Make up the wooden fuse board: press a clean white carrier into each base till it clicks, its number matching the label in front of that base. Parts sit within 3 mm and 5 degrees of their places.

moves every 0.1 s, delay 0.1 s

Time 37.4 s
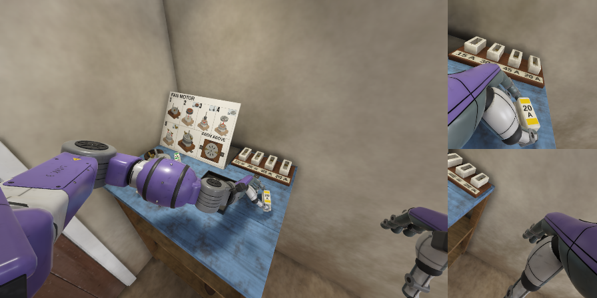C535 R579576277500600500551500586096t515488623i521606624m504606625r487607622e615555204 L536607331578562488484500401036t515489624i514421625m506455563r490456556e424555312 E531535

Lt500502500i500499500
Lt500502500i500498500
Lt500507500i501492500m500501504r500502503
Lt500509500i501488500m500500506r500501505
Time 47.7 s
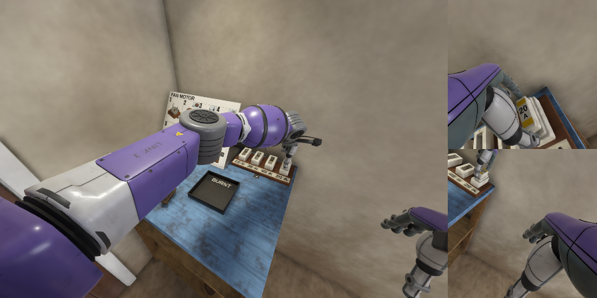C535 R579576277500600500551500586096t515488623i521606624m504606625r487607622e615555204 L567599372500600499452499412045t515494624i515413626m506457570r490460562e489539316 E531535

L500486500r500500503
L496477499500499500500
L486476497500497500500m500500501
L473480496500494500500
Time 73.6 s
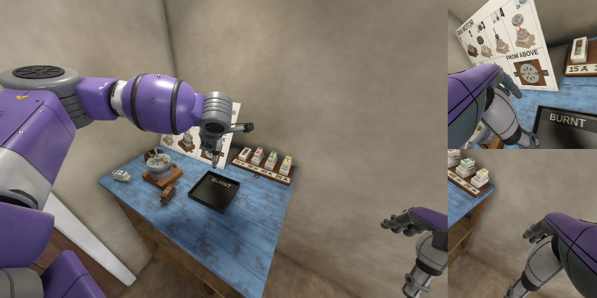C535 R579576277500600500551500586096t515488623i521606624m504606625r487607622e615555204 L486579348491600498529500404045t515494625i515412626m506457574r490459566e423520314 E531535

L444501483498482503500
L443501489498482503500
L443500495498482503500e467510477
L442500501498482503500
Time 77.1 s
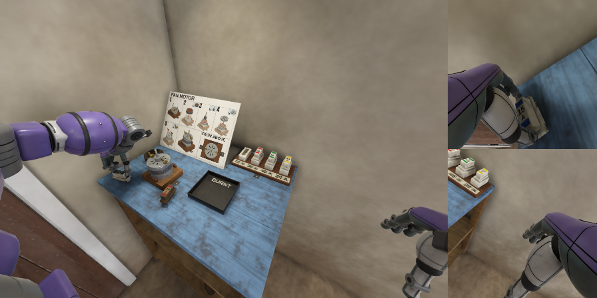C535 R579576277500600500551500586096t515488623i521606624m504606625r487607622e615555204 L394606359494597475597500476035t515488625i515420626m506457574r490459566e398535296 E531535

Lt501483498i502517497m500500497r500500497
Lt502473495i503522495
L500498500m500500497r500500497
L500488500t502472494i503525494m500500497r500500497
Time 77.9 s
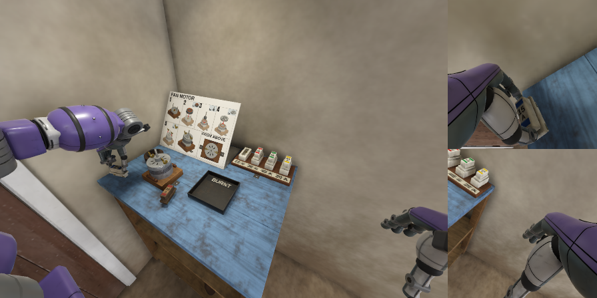C535 R579576277500600500551500586096t515488623i521606624m504606625r487607622e615555204 L394594358493597476596500472033t515487624i514422625m506457568r490459560e395535292 E531535

L513446500500516500500t502473495m500500497r500499497
L522450499499517500500
L531456499499517500500
L542469500500516501500m500499498r500499499
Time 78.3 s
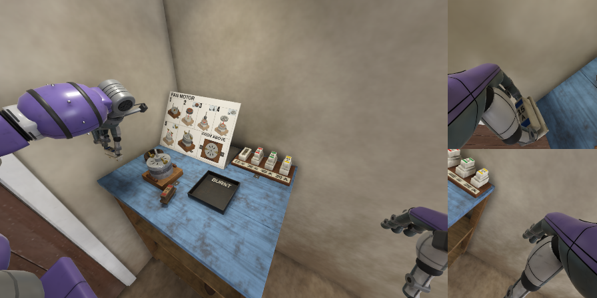C535 R579576277500600500551500586096t515488623i521606624m504606625r487607622e615555204 L401573358488597478587500451033t515487624i514422625m506457564r490458557e393533290 E531535

L551481500500516501500
L556492500499516500500
L556498500499516499500e515490517
Re500498498 L556500500499517500500e517488517
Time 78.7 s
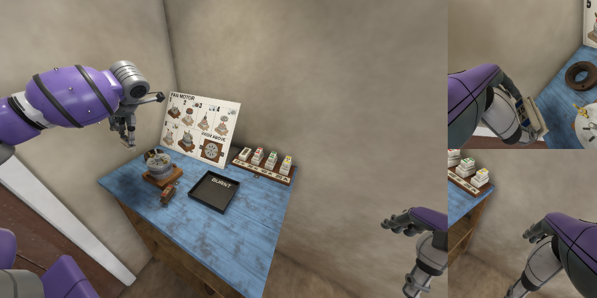C535 R579576277500600500551500586096t515488623i521606624m504606625r487607622e615554204 L422566359482597482573501432033t515487624i514422625m506456563r490458556e398530297 E531535

L557500500500517500500e519487517
L556500499500516500500
L557499499500516499500
L557499500500516499500
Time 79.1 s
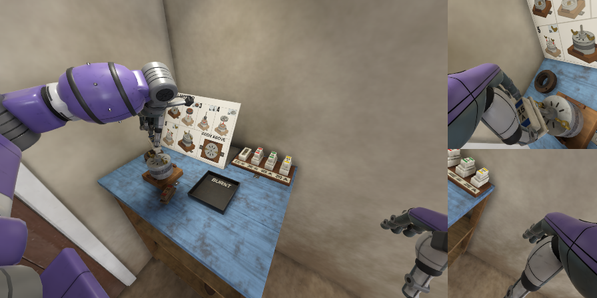C535 R579576277500600500551500586096t515488623i521606624m504606625r487607622e615554204 L445566359478597487555501416033t515487624i514422625m506456563r490458556e407525305 E531535

L556500500500516499500t501473495m500499500r500499500
L556500500500517500500
L557500500500517500500e532490517
L556500502500516499500e535490516
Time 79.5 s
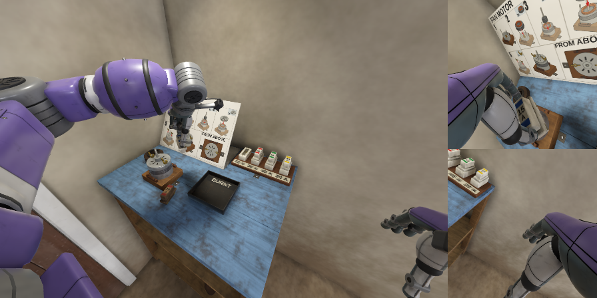C535 R579576277500600500551500586096t515488623i521606624m504606625r487607622e615555204 L468566359475597492533501406034t515487624i514422625m506455563r490457556e420522313 E531535

L557499506500517499500e537492515
L554499510500517500500e537494513
L554499514500517500500e537495511
L551499520500516499500e536497509
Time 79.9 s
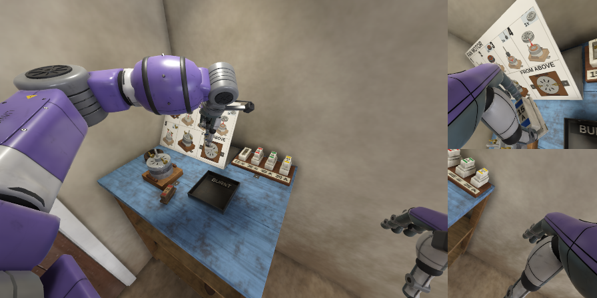C535 R579576277500600500551500586096t515488623i521606624m504606625r487607622e615555204 L492566363474596498510500400034t515487624i514422625m506455563r490457556e436519319 E531535

L548500527500516499500e535499507
L542500534501516499500e535501506
L538500539501517499500e532504504
L535503543501517499500t500473495i504526494e535507504
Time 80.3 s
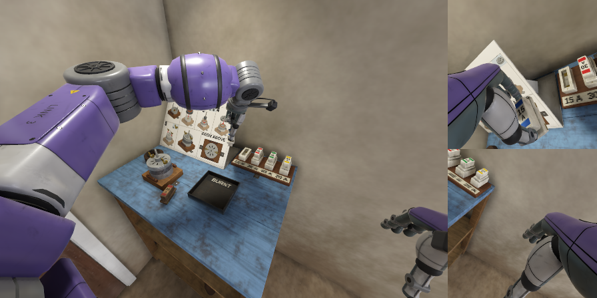C535 R579576277500600500551500586096t515488623i521606624m504606625r487607622e615555204 L511566375474597503487500401034t515487624i514422625m506455563r490457556e451519322 E531535

L532510543501517499500e533511502
L525524537501517499500
L519538529501516500500
L511546520502515500500
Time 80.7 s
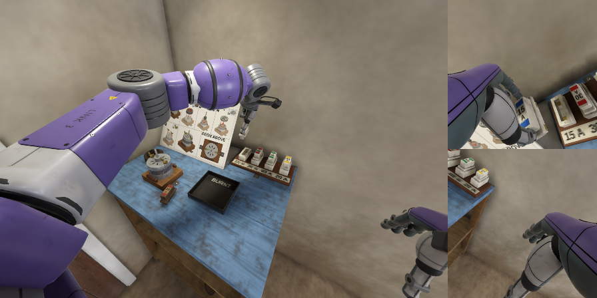C535 R579576277500600500551500586096t515488623i521606624m504606625r487607622e615555204 L524573391476597509463499407033t513487624i516422625m506455563r490457556e464526323 E531535

L506547511502513499500
L500541506501508499500
L498528503t504473495
L498516501
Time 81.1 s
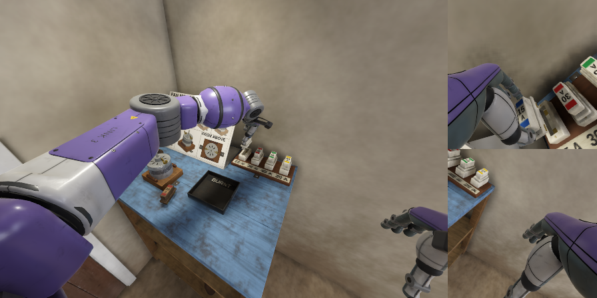C535 R579576277500600500551500586096t515488623i521606624m504606625r487607622e615555204 L526590395478597513450500413033t513487624i516422625m506455563r490457556e465535323 E531535

L500505500
hold
hold
L499500501500499500500
L499501502500497500500
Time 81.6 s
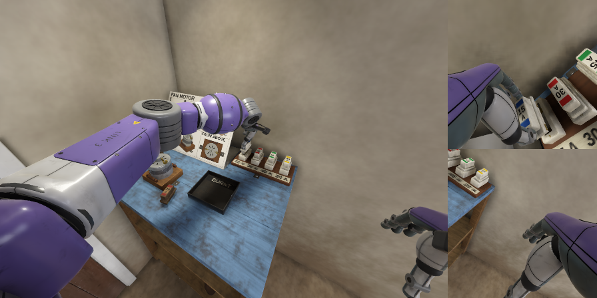C535 R579576277500600500551500586096t515488623i521606624m504606625r487607622e615555204 L526593395478597513450501413034t514487624i516422625m506455563r490457556e465536323 E531535

L500502502500496500500
L500503501
L500503500
L500504500e501499500
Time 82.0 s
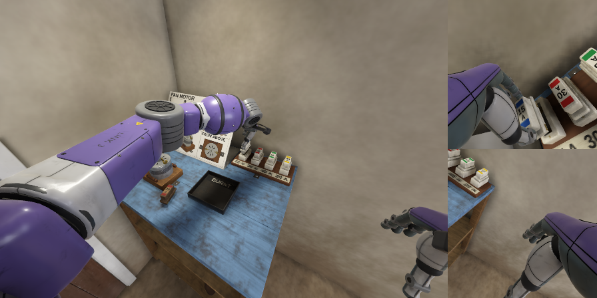C535 R579576277500600500551500586096t515488623i521606624m504606625r487607622e615555204 L526594396477597512453500412034t514487624i516422625m506455563r490457556e466537323 E531535

L501505500t504473495e503499500
L501505500
L500506500
L499506500
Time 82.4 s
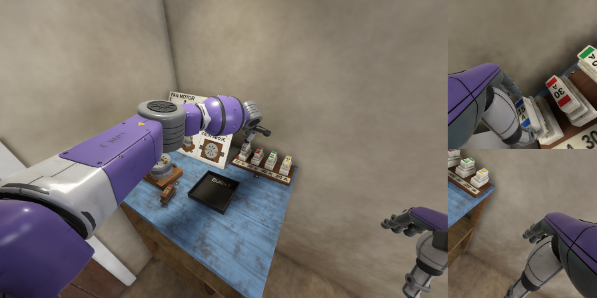C535 R579576277500600500551500586096t515488623i521606624m504606625r487607622e615555204 L526596396477597513453501412034t515487624i516422625m506455563r490457556e467537323 E531535

L500507500
L500508500
L500509500499500500500
L499509500
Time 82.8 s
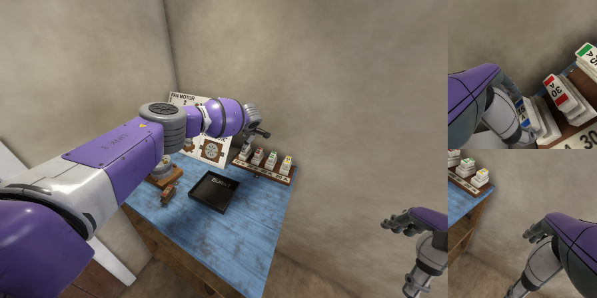C535 R579576277500600500551500586096t515488623i521606624m504606625r487607622e615555204 L526598396478597513453501412034t515487624i516422625m506455563r490457556e468538323 E531535

L499511500
L499512500
L499513500
L499514500t506473495
